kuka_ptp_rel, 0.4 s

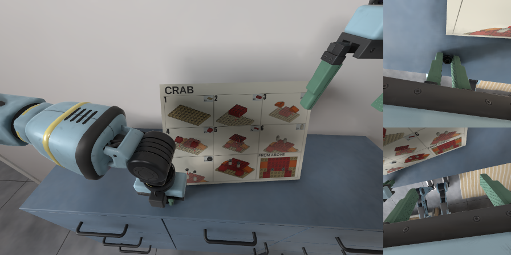R joints 156 48 -84 104 -63 111 -118, 458 -242 306, 0 0 -100, 0 -100 0, 110. L joints 134 27 -107 124 88 -75 92, 396 81 12, 1 0 -100, -7 -100 0, 17. Torso joints 251. Base. Camera 243 4 436, 73 4 -68, 5 -100 0

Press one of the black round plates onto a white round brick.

R: PTP_REL {A1 0.02, A2 0.03, A3 0.02, A4 0.05, A5 0.02, A6 0.01, A7 0.03}
L: PTP_REL {A1 1.15, A2 0.33, A3 1.29, A4 0.17, A5 1.90, A6 -1.00, A7 -0.44}
L: GRIP(0.5)
